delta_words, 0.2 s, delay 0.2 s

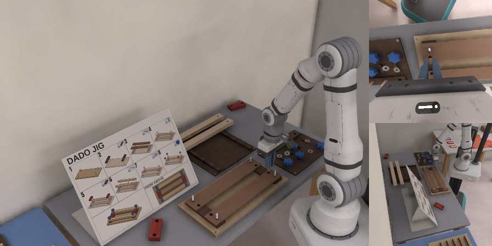R 290 993 1209, 0 100 0, -75 0 -67, 10. Base. Camera 1922, -2 55 84, 100 4 0

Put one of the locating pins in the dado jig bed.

R down 11 away 1 close 9 B500500500
